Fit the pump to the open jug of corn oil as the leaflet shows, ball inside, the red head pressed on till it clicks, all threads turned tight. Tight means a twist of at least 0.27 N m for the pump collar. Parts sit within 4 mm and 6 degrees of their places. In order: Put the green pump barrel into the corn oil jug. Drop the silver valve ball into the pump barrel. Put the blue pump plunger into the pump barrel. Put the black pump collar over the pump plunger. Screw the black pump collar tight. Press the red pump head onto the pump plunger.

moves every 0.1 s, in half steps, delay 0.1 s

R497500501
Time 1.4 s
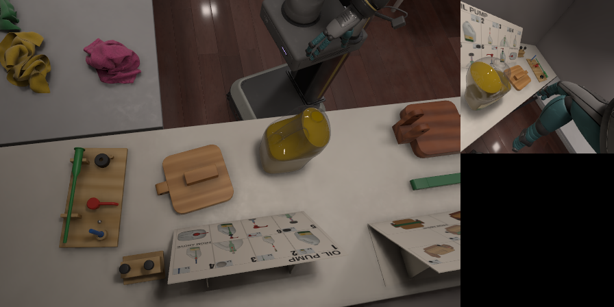C569 R570661384500600500408500461080t513490603i518589604m503590605e580616475

B501499502
B505498508
B510496517
B516494526
B520492535
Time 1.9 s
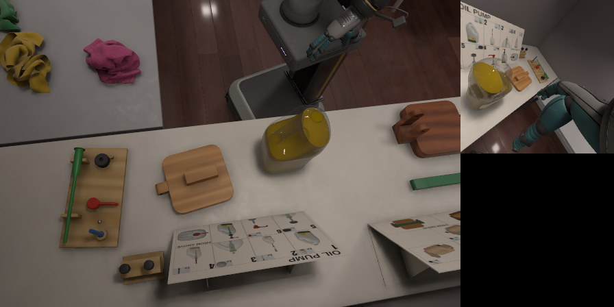C569 R570662383500600500409500458080t513490603i518589604m503590605e579616474

R496498503 B525491544
B530489552
B535488559
B539487565
B543486571
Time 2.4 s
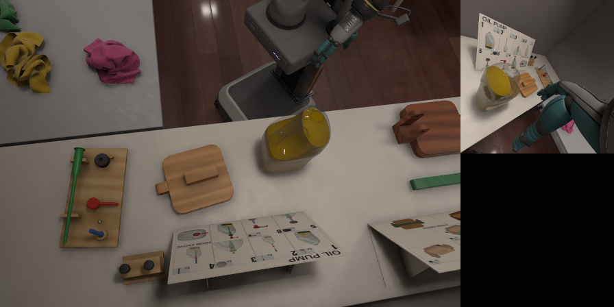C569 R572661380500600500418500443080t513490603i518589604m503590605e566616471

B546485576
B548484581
B550483585
B552483588
B553483589
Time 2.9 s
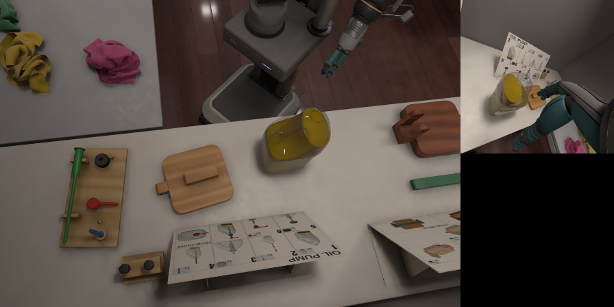C569 R576661375500600500436500423080t513490603i518589604m503590605e546616462

B554483590
B553483590
B553483589
B551484586
B550484583
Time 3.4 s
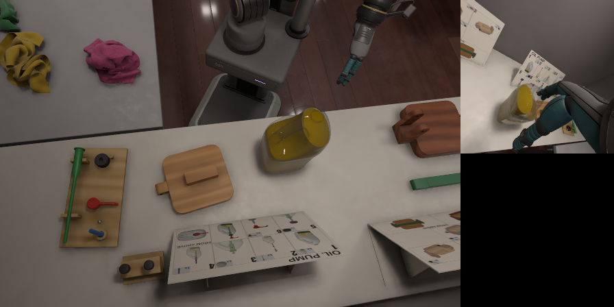C569 R582661371500600500463500407080t513490603i518589604m503590605e527616445

B547484580
B545485575
B541486569
B537487563
B533488556
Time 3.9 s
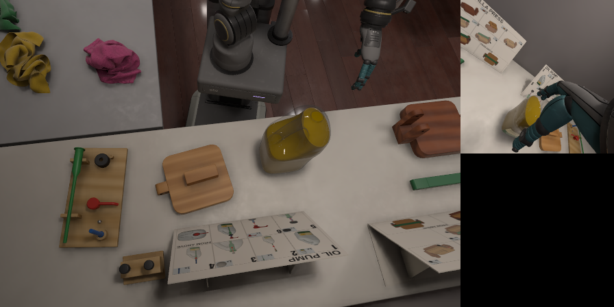C569 R588661369500600500489500401080t513490603i518589604m503590605e515616425

B529490549
B524492541
B518493532
B513495523
B508497514
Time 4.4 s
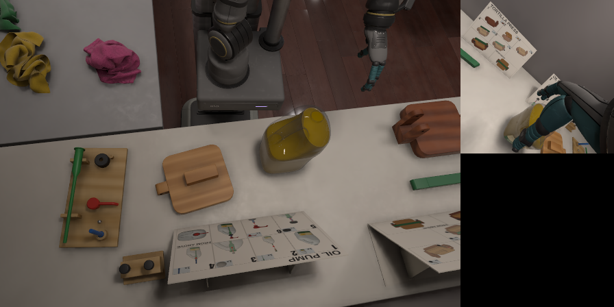C569 R592661369500600500504500400080t513490603i518589604m503590605e511616413

hold
hold
hold
R473502487500502500500t500504501i500497501m500496500
R446506473t500509501i500491501m500491500
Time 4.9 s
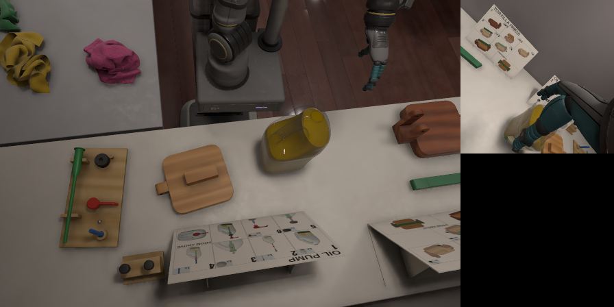C569 R592661370500600500505500400080t513490603i518589604m503590605e511616411

R406510455500506500500t500511501i500489501m500488500
R377512442500510500500t500513500i500488500m500488500
R355516432500514500500t500511500i500490500m500488500
R343518428500518500500t500511500i500489500m500489500
R341518428500520500500t500509500i500494500m500496500
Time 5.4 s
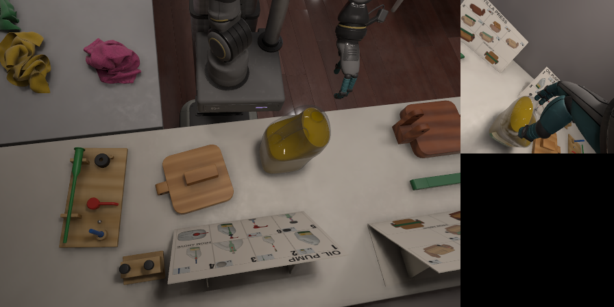C569 R572664360500600499500499400054t513506605i518573606m503573605e500618420

R338518429500522500500t500502500i500499500m500499500e444528552
R336520433502524501500t500501500i500499500m500499500e454526546
R335522435502528501500t501513498i500490499m500494499e464524540
R334522436501530503500t500501500i500498500m500498500e478522536
R333522438499534502500t500507499i500495499m500497499e490518531
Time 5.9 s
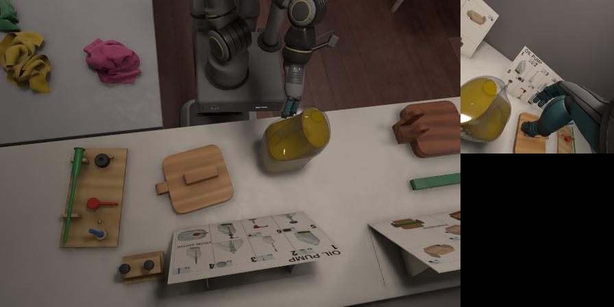C569 R540668347501600500484500401036t513516604i518564605m503567605e489623431

R331522442499536502500t499494500i500504500m500501500
R329522445499538502500t500496500
R329524450499540502500
R329524454501540503500
R329526458501542503500e526484482
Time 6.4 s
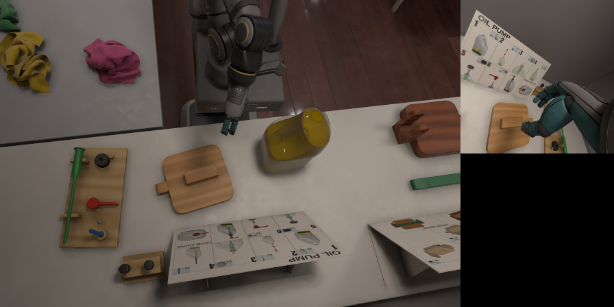C569 R507673336501600500460500408041t513513604i518567605m503567605e489625436

R327526462501544503500e526478469
R324528467499548502500e526476457
R324532472498548504500
R324534479498550504500
R324536483500550504500
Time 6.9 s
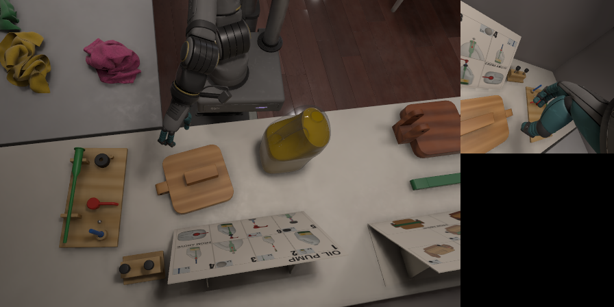C569 R472678330501600500434501424042t513512604i518567605m503567605e494622430

R325538491501552503500
R325542495501552503500
R327548503499552502500
R329552509500552504500
R330556514499552506500
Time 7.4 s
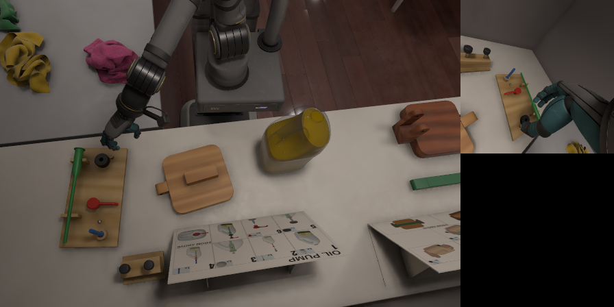C569 R439687329502600501413502451042t513512604i518567605m503567605e500617409

R333562518499550506500
R338576525500548504500
R347592530501546503500
R363610534499542502500
R380622532499536502500
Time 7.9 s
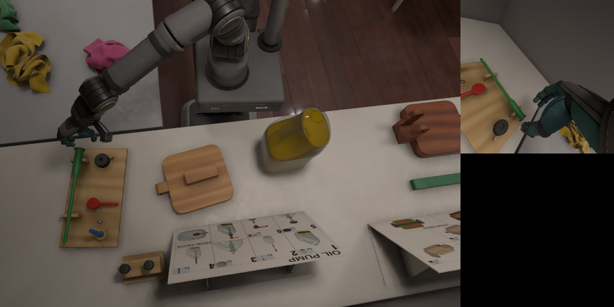C569 R407701334501600501401501483042t513512604i518567605m503567605e498624378

R407628529499526502500
R435624523499518502500
R463606514
R483584506
R493552501
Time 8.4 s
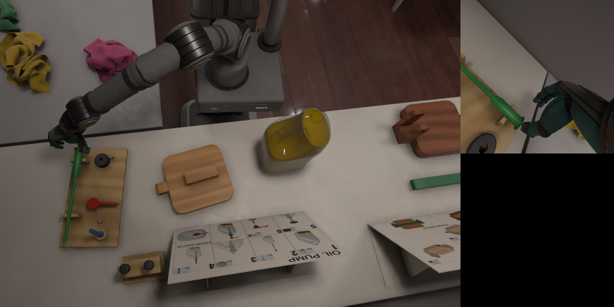C569 R391724340500600500400500499042t513512604i518567605m503567605e483639365

hold
hold
R501502498
hold
hold
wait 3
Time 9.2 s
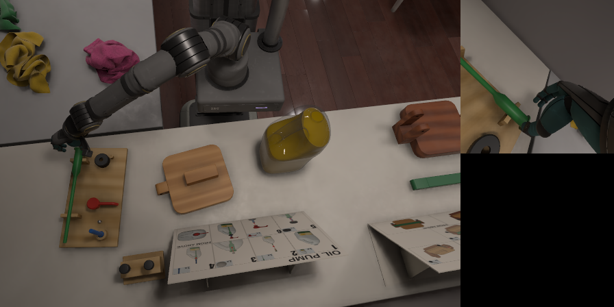C569 R390729339500600500400500499042t513512604i518567605m503567605e481642363

R501498498
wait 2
R501514498
R499530497
R499546497
R498552499
R500548500
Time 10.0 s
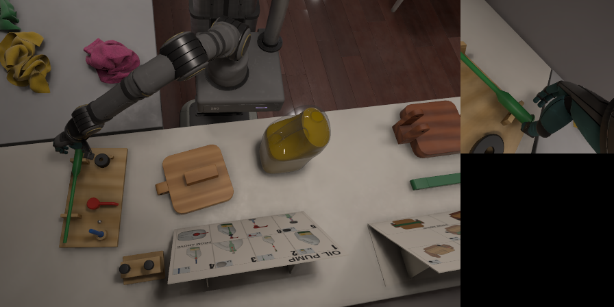C569 R390733339500600500400500499042t513512604i518567605m503567605e480644362

R502542501
R502526501
R500514500
hold
hold
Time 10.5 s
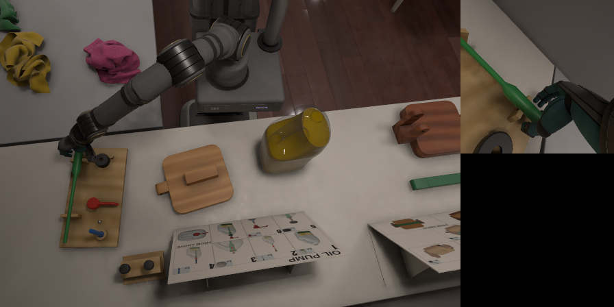C569 R390740339500600500400500499042t513512604i518567605m503567605e478648360

hold
Rt500503500i500497500m500498500
Rt500505500i500495500m500496500
Rt500505500
Rt500504500i500495500m500496500
Rt500504500i500495500m500496500
Ri500495500m500496500
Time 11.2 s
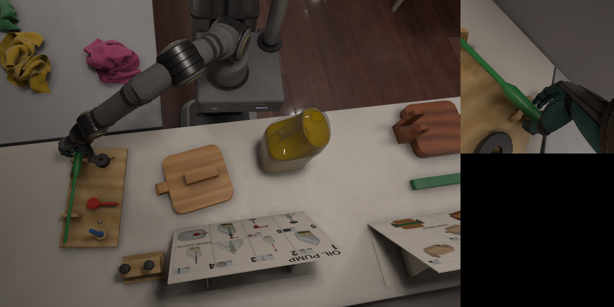C569 R390740339500600500400500499033t513517604i518562605m504563605e478648360

Rt500503500i500495500m500496500
Rt500503500i500495500m500496500
Rt500503500i500495500m500496500
Rt499504500i500501500m500496500
Rm500496500
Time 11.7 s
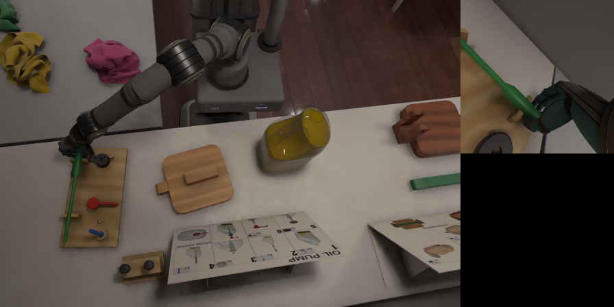C569 R390740339500600500400500499022t513521604i518556606m504557605e478648360

Rt500504500m500498500
Rt500503499i500495499m500499500
Rt501508498i500491498m500498499
R500496500t501512496i500489497m500496498
R500474500
R501446498t501512497m500495499
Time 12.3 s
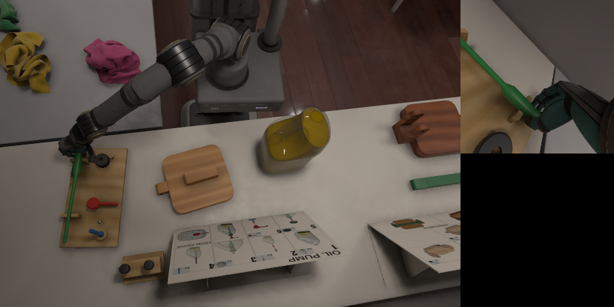C569 R390740339500600500400500499018t513524604i518555605m503555605e478648360

R501418498m500495499
R503396499503498499500i499491498
R504372500504494500500
R510350499509488500500
R519336499513482501500
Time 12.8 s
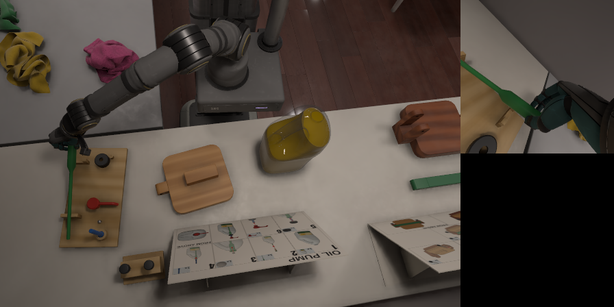C569 R391722339500600501400500497017t513524604i518553605m503554605e482640364

R529328498516478500500
R542326498520472502500
R551326498523468504500
R564332499525464505500
R574336498527460506500
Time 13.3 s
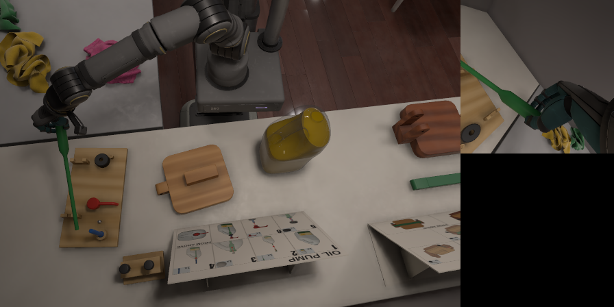C569 R398688339497599513402500480017t513524604i518553605m503554605e492628374

R587342500529458509500
R596346500530454512500
R607354500531452515500
R615360499531450515500
R624368502532450517500
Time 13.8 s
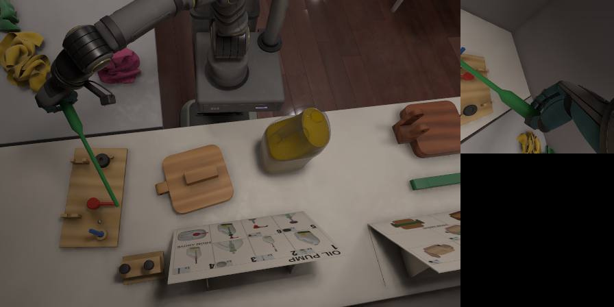C569 R415657340483594529413499451017t513524604i518553605m503554605e502619392

R632374502530448521500
R639380504529446525500
R644386504528446529500
R651394503525446530500
R656402503522446530500
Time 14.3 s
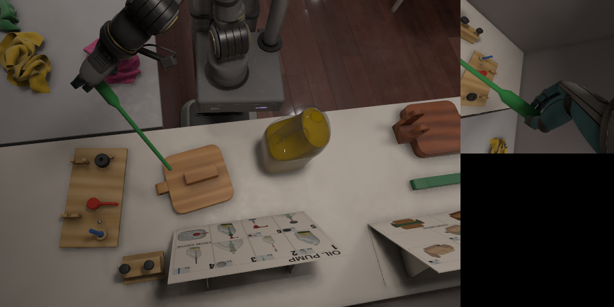C569 R441632340457583535436499423017t513524604i518553605m503554605e500617414

R661408506521446532500
R665414506518446533500
R669422508516446534500
R672428508513446535500
R673436509510446535500e498500499
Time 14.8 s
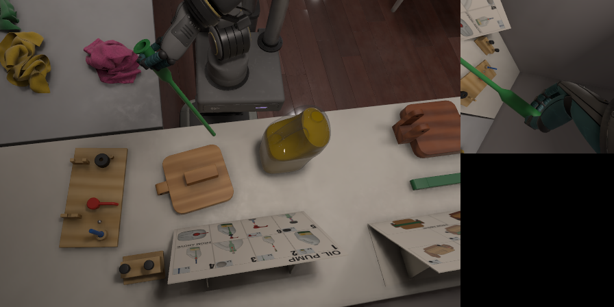C569 R469616341431568525465499406017t513524604i518553605m503554605e499619423

R673440509508446536500
R675448509505446537500
R677454510500448537500
R680460510499448536500
R680466510497448535500
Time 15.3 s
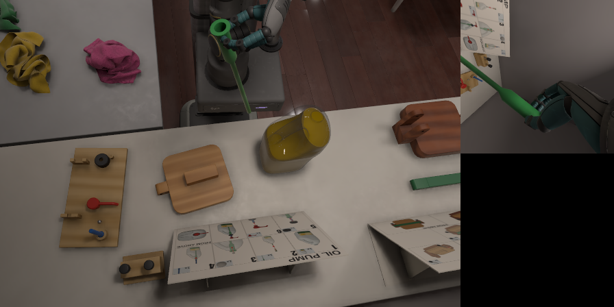C569 R506602343411545495505500400017t513524604i518553605m503554605e500618422

R680472510495450534500
R680480510492450532500
R678488509490452531500
R673496509488454530500
R658508507488460526500
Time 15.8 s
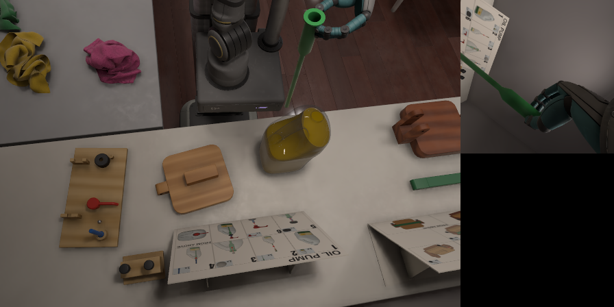C569 R541597344410523463538500407017t513524604i518553605m503554605e507617414

R638518507489466519500
R601526503493476512500
R566528500
R535522499
hold
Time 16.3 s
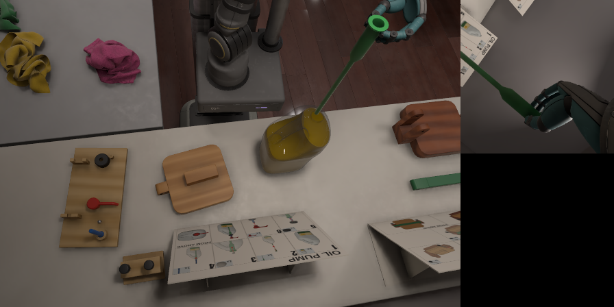C569 R565600345416511446554500416017t513524604i518553605m503554605e516617406

hold
hold
hold
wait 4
R494500499
hold
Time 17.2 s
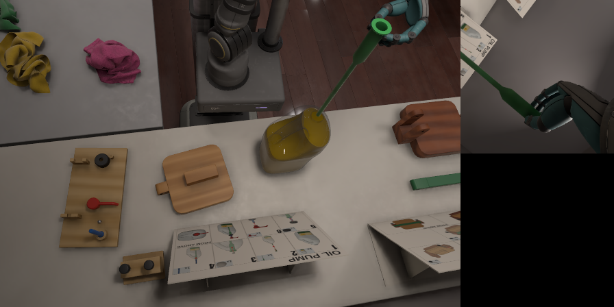C569 R566601345417510446554500416017t513524604i518553605m503554605e517617405

hold
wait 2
R498498499504500497500
R501500503506500494500
R500514504506500494500
R499534502
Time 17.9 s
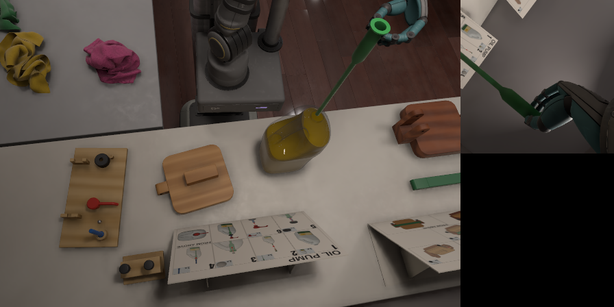C569 R566601345417512446554501416017t513524604i518553605m503554605e517617405

R497554501
R496568498
R496588498
R497608496
R496624498
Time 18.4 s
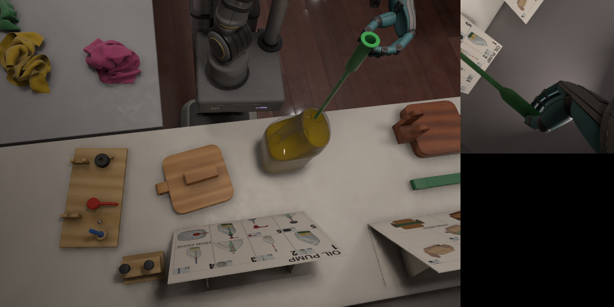C569 R566612346417514446554501416017t513524604i518553605m503554605e515617408

R496632498
R498636499
R498636499
R498630499
R496620498
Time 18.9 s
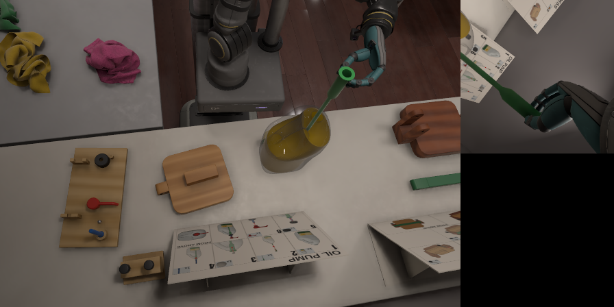C569 R566638346417514446554501416017t513524604i518553605m503554605e514617408

R496602498
R496582498
R498564499
R498554499
R498554499
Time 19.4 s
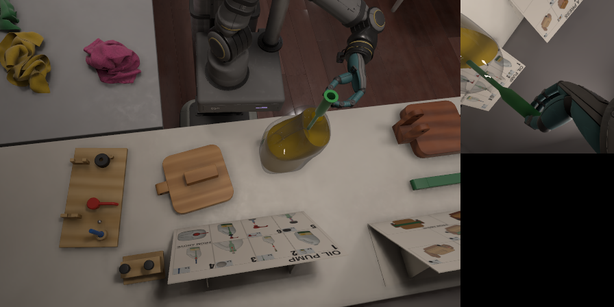C569 R566658345417514446554501416017t513524604i518553605m503554605e519617404

R498560499
R499560497
R499554497
R497536496
R496520498
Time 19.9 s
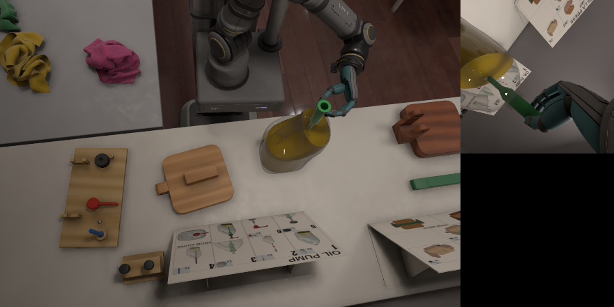C569 R566669345417514446554501416017t513524604i518553605m503554605e524619399

Rt500512497m501495498
hold
hold
hold
Rt500506499i500496499m500498499
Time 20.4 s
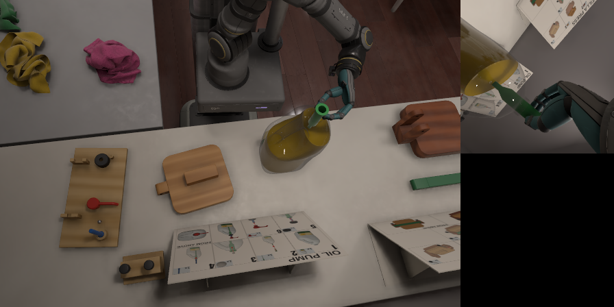C569 R566672345417514446554501416017t513524604i518553605m504554605e525619398

Rt501500500i500501500m499500500
Rt500499500m500501500
Rt500499500i500502500m500502500
Rt500498500i500502500m500503500
Rt500497500i500503500m500503500
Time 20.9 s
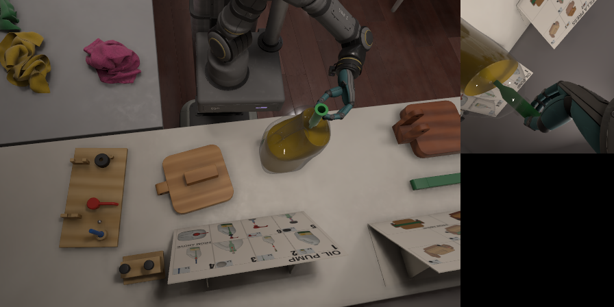C569 R566672345417514446554501416021t513522605i518555605m504556605e525619398

Rt500492500i500509500m500508500
Rt500490500i500512500m500511500
Rt500491500
hold
hold
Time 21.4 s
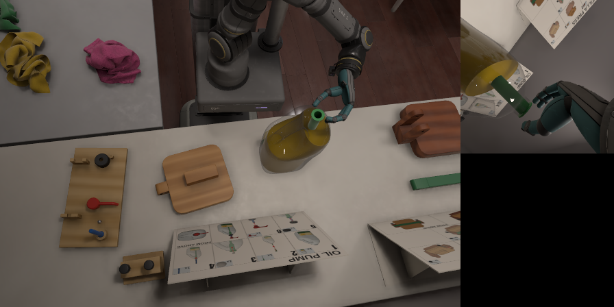C569 R566672345417514446554501416038t513514605i518565606m504565605e525619398

Rt500499500
hold
hold
R495488497501502498500
R488468498503506495500
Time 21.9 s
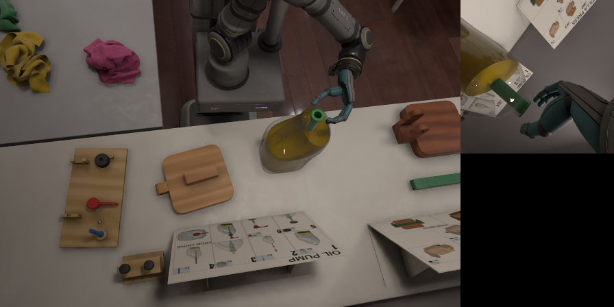C569 R566672345417514446554501416045t513510605i518568605m504568605e525619398

R463454496506514489500
R425450491510524482500
R385456485513536475500
R352468478515542469500
R335480476515546465500e415498584
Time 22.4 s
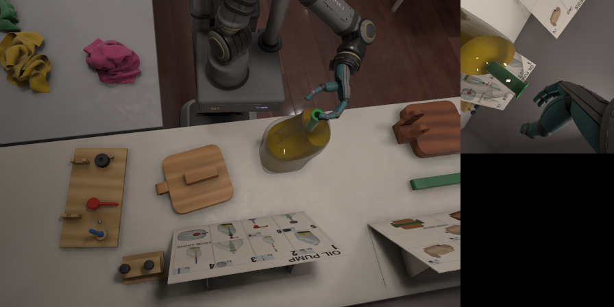C569 R557665345413523456545501411045t513510605i518568605m504568605e516617405

R327490471511548463500e422506580
R324498467510548462500e435512569
R324506463508548461500
R323510460505548462500
R324516458503548461500
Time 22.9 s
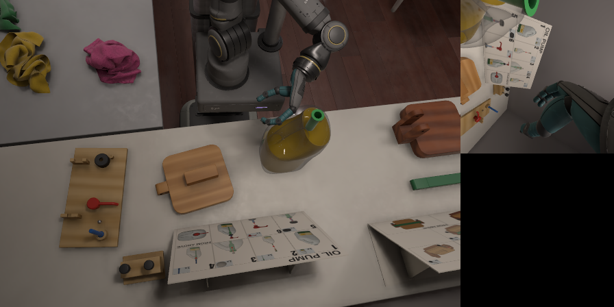C569 R523663340413547487515501401045t513510605i518568605m504568605e502618421

R325520454499548461500
R326524450496550461500
R327530446493550462500
R329534442492550461500
R329538438487550461500
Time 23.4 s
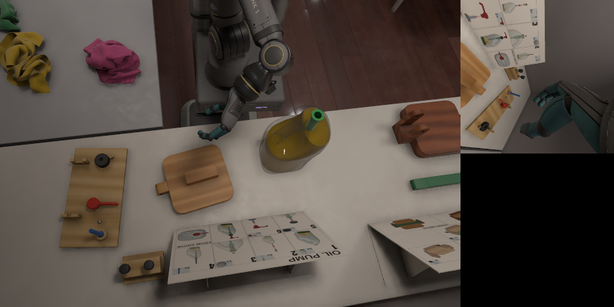C569 R490668332430570514481502402045t513510605i518568605m504568605e500619424

R331542437484550462500
R333548434481552464500
R337554431480552466500
R342562427476552469500
R346568422473552469500
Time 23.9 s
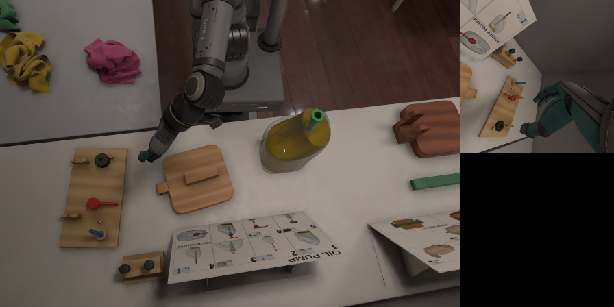C569 R458677321459587527449502414045t513510605i518568605m504568605e505616406

R353576419470550472500
R359584416469550474500
R369596414470548476500
R381608414469546478500
R397620418468544483500
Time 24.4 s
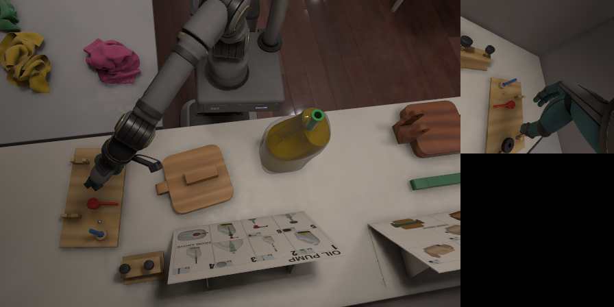C569 R431692305487597519422502437045t513510605i518568605m504568605e500625376

R413632422469540485500
R431638435476532489500
R451636448482522492500
R470622463489512496500
R485598478
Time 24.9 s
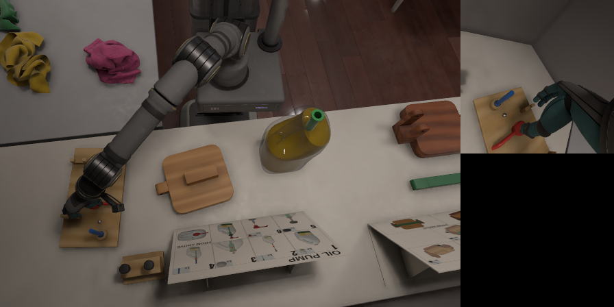C569 R414717290500600503409502459045t513510605i518568605m504568605e487646357

R495570488
R497540496
hold
hold
hold
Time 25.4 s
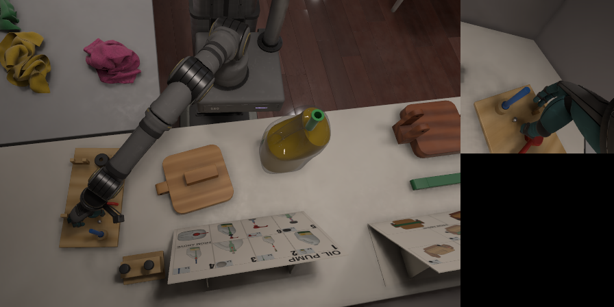C569 R412730287501600500408501461045t513510605i518568605m504568605e484654353

hold
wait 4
R504500500
hold
hold
hold
